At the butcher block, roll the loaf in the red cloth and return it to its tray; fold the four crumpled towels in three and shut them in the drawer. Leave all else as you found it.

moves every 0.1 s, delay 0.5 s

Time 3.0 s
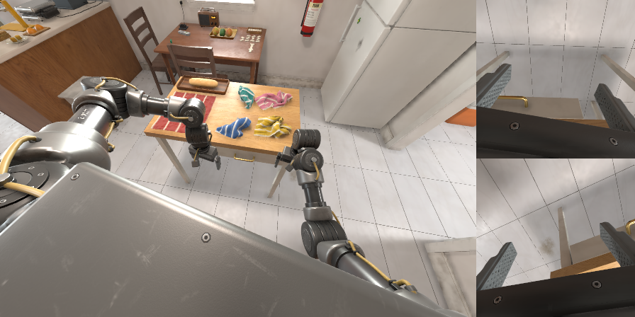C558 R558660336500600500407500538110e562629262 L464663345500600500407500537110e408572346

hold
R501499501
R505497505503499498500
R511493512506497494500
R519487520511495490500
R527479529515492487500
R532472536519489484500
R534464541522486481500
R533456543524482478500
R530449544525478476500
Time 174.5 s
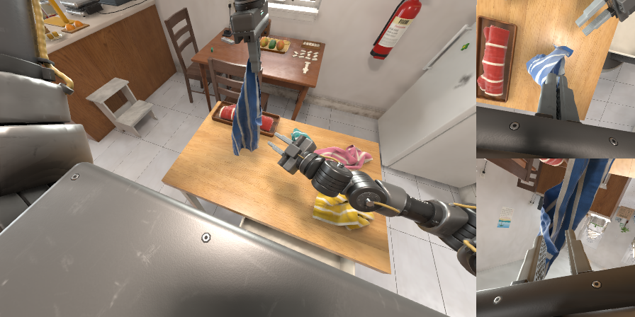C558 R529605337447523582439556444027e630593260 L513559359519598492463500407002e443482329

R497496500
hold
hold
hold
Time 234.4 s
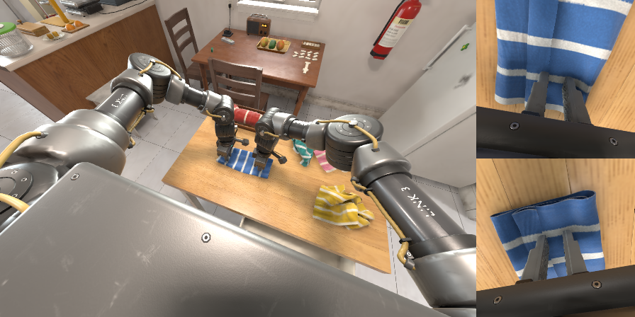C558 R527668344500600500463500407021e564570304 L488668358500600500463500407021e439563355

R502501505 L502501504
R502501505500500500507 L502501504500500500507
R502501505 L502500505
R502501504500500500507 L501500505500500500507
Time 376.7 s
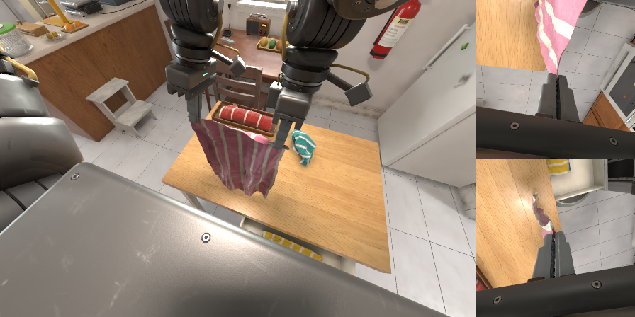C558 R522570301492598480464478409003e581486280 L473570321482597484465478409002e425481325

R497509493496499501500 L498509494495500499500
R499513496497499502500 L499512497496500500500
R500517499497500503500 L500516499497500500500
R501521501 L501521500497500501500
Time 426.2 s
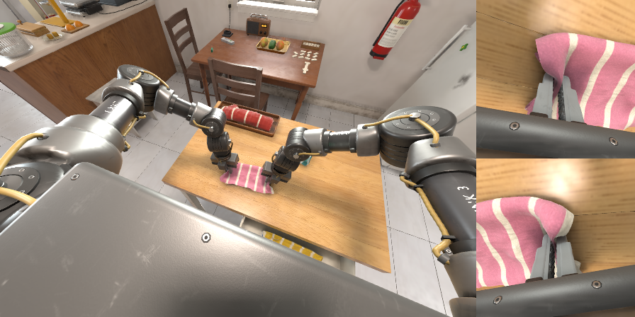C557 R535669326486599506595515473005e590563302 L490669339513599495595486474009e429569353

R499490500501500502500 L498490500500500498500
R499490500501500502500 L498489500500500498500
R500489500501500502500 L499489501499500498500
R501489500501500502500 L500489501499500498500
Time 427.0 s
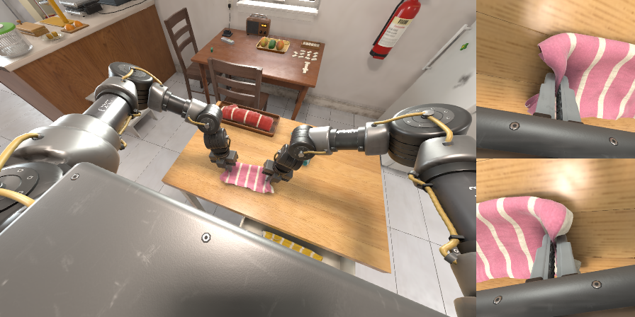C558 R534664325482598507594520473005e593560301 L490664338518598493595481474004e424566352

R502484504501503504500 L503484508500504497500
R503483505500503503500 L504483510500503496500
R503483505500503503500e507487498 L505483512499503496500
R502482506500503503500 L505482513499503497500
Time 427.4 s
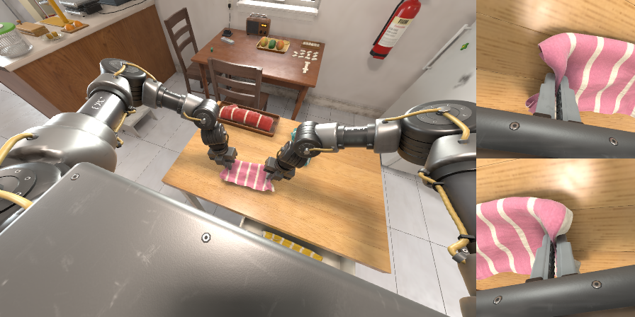C558 R535660326479597508593522472005e596558300 L490660339521597492594478473004e422564352

R503481507501503503500 L505481513499503497500
R503481507500503504500 L505481513500503497500
R502487504 L504487509
hold
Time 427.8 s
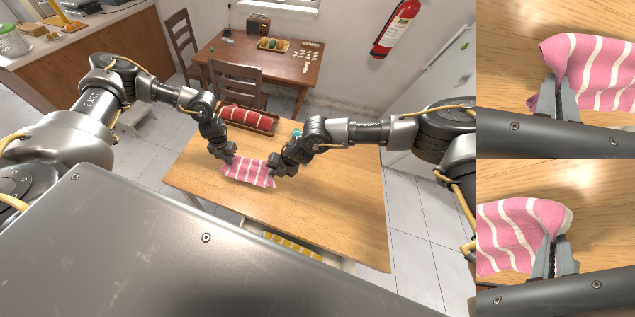C558 R535654327475596510591527468005e600555299 L491654342525596491591473468004e419561352

hold
R500500500
hold
hold
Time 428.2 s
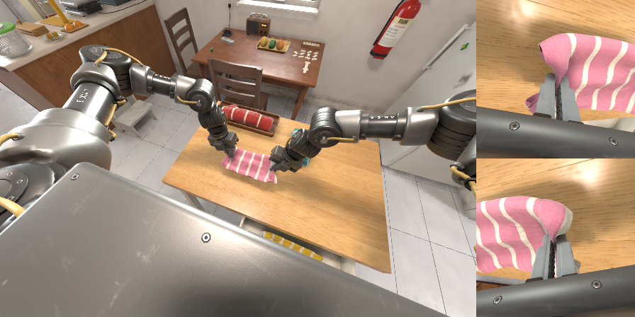C558 R536647330471595511588531465005e603550297 L493647347528595489589470465004e417556352

hold
hold
hold
hold
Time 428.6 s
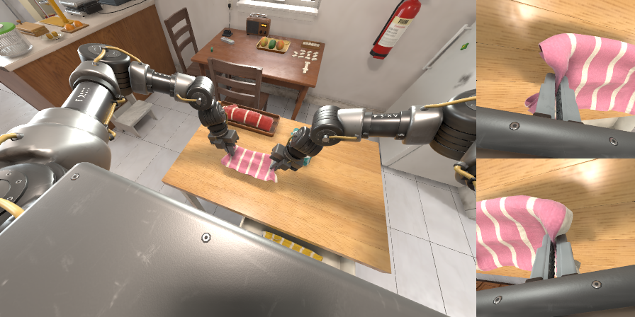C558 R537646330471595511588531465005e604549297 L493646348528595489588469465004e417556352

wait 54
B496500500
B484500500
B468500500
R498498496501501500500 B454500500
B446500500
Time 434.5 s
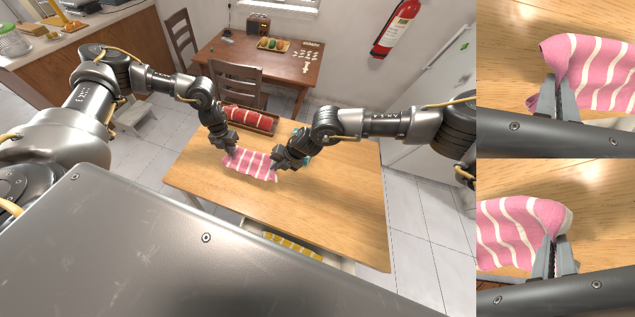C558 R537646330471595511588531465005e604549297 L493646348528595489589469465004e417556352

B442500500
B443500500
R501501502500500500500 B449500500
B460500500
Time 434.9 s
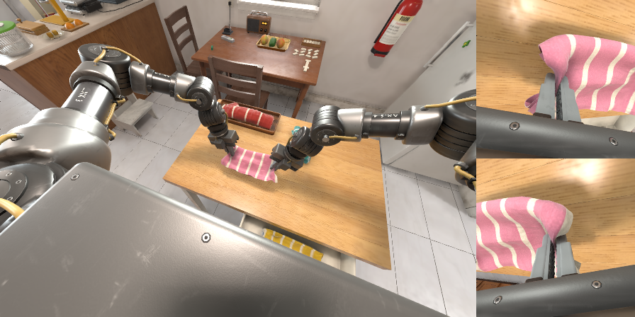C558 R536647329471595510588531464005e603549294 L493647347528595488589469465004e416555349

B476500500
hold
hold
hold
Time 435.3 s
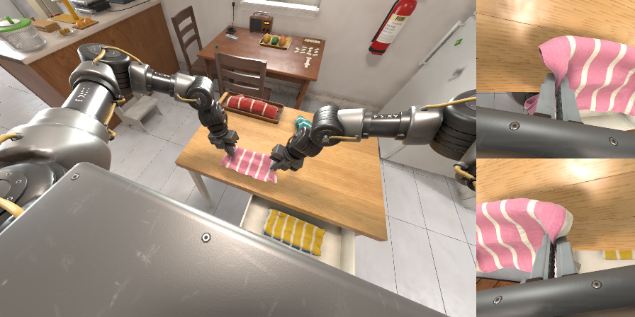C557 R537646331471595512588531464005e604549297 L494646349529595489588470465004e417556352

hold
hold
L499498497
hold
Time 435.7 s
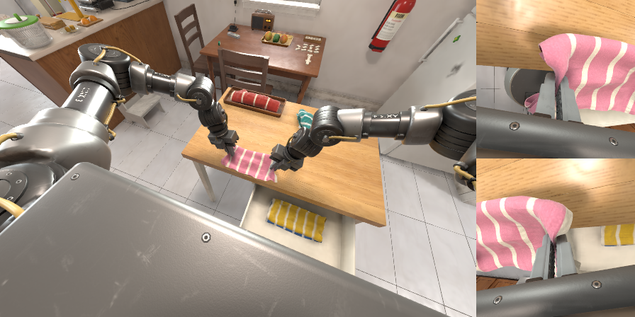C557 R537646331471595512588531464005e605549298 L493646348529595489588469465004e418556354

hold
hold
hold
R500499499
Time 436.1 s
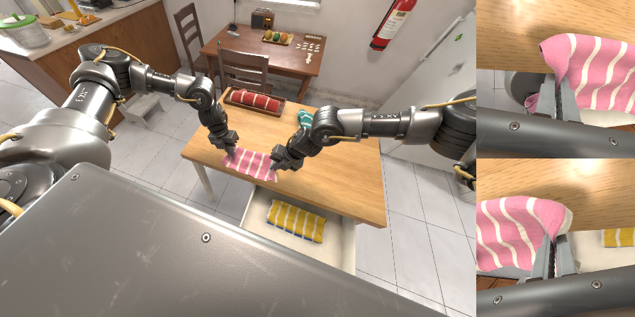C558 R536646330471595511588531464005e604549297 L493646348528595488589469465004e417556352

hold
hold
hold
R512501492 L512500492
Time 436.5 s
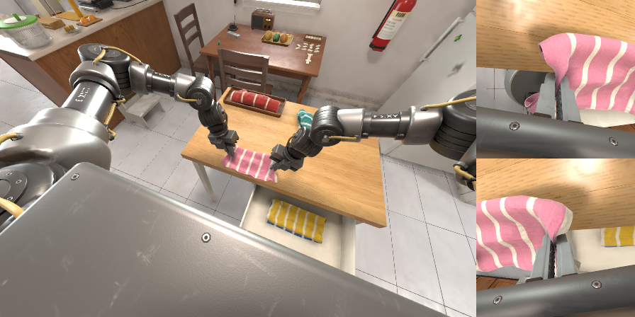C558 R536646330471595511588531464005e604549297 L493646348528595489589469465004e417556352

R523500483501500500500 L523500482501500499500
R532500476 L531500475
R533499474501500500500 L532499474502500499500
R531500475501500500500 L531499475
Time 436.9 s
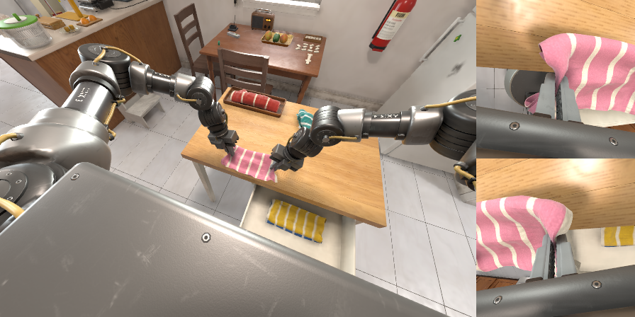C558 R537646330471595512588531464005e604549297 L493646348528595489589469465004e417556352

R528500476501500499500 L528500476501500499500
R526500477501500499500e525497481 L526501477
R526500476e525495478 L526501476501500499500
R526500476501501500500e525497478 L526500476
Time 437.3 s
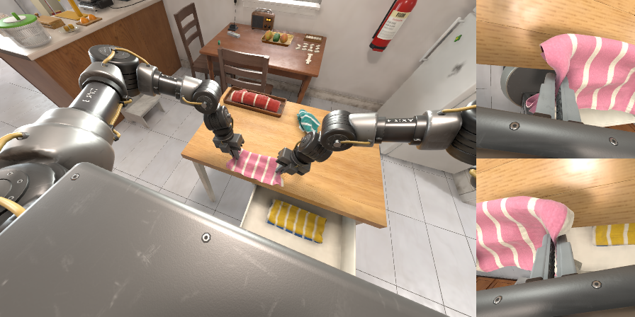C558 R544646325472595512588531465005e612549293 L500646342529595489588469465004e424557353

R527500475 L526500475502500499500
R526500475501500500500 L525500475
R524501476502500499500 L524501475e536500497
R523501475502500499500 L523501475502500499500e536501496
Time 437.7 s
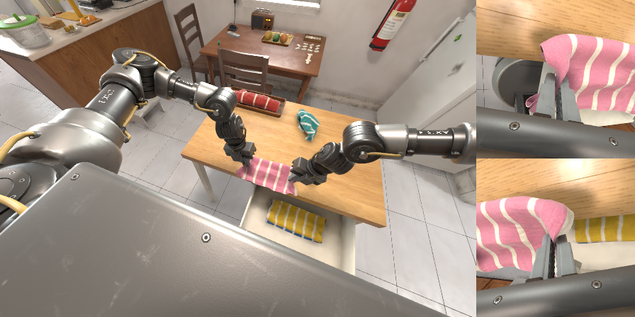C558 R555646316472595514589531465005e623548285 L511646333530595491588469464004e435559355

R523503473503501499500 L523503474503500499500
R524505471503501499500 L523505471503500498500
R523508469503501499500e524517460 L524507469503500499500
R523510469503500499500e523520456 L523510468504500498500
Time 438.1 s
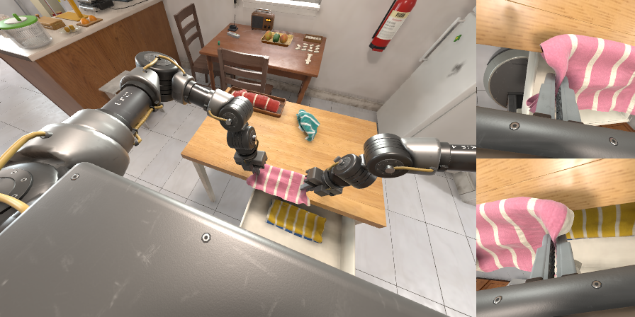C558 R565647306473595515588531465005e632548276 L521647324530595493588469464004e447561355

R522512469503500499500 L522511469504499498500
R520513473504501499500 L519513472504499498500
R518515475504501498500 L517514476503499499500
R514515482 L514515482503500499500
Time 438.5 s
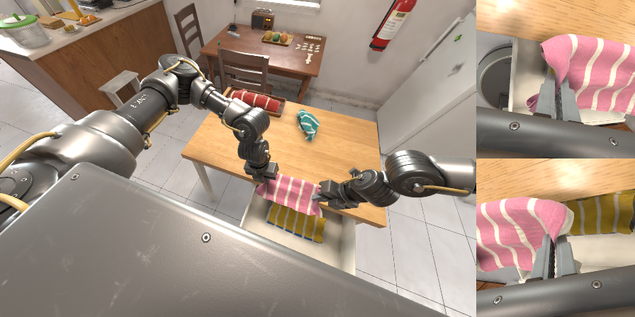C558 R574647296474595519589531466005e641549264 L530648314532595496588469463004e462563352

R511516487503501499500 L511516488503500499500
R508517494503501499500 L508518494503500498500
R506520497503501499500 L506520498
R504522499502500499500 L504522499502500499500
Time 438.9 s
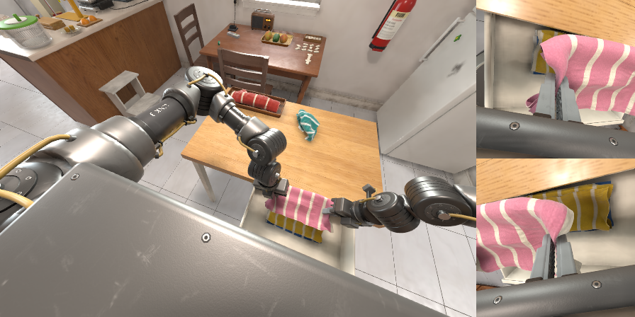C558 R582652285476594523589531467005e649556247 L538652302534594501588469463004e477568347

R504526500502500499500 L504525499502500499500
R503528500502500500500 L503528499502500499500e501519492
R503529500502501500500e497519496 L504529500502500499500
R503528500503501500500e496518497 L503529501502500499500
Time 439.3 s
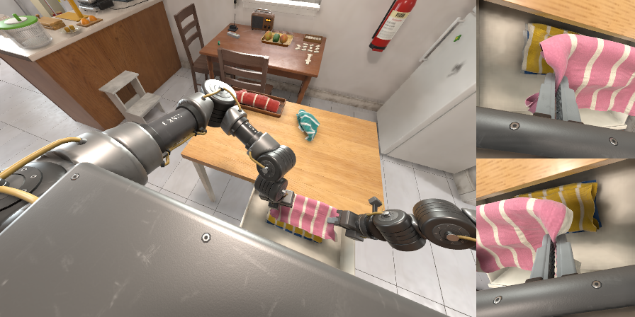C558 R587658279478594527589531467005e652562237 L543658297535594505587470462004e484574341

R503528501e496520494 L502528501502499499500
R502527501502500499500e495524491 L501526501502499499500
R502523501502500499500 L501523501502500499500
R502521500 L501521501
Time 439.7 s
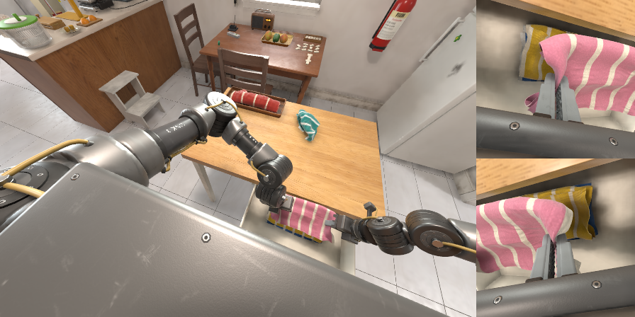C558 R589669279479593530590530468005e652571234 L545669296536593507587470461004e485583338

R502519500 L500519501
R501517500 L499517502
R502515501 L499516502500500499500
R502513501 L500514502
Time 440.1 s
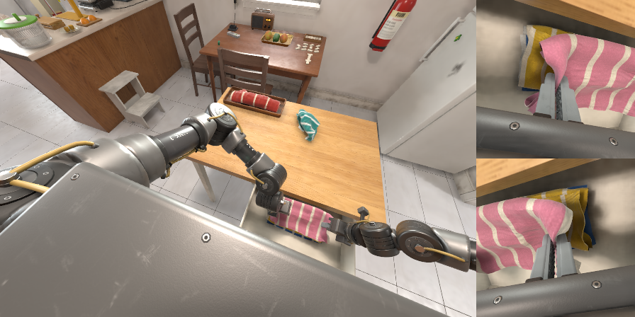C558 R590679279480593532590531468005e650577232 L546679296536593510587470462004e484588335

R501512501 L499512501
R501510500 L499510501500500501500
R501509500500501499500 L499509501
R502508500500501498500 L499508501501500502500
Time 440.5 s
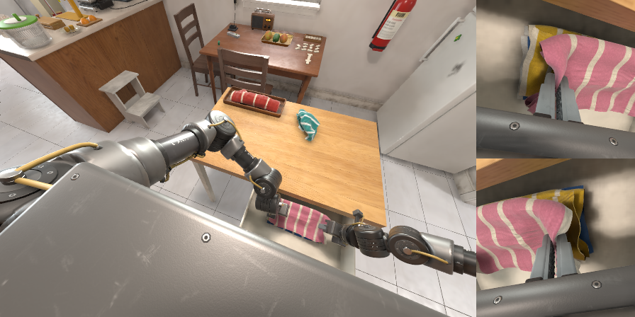C558 R590686279480592533590531468005e648582232 L546686297537592511587470461004e482593334

R502507500499501498500 L499507500
R502505500499500498500 L499505500501500502500
R501503500 L498504500
hold
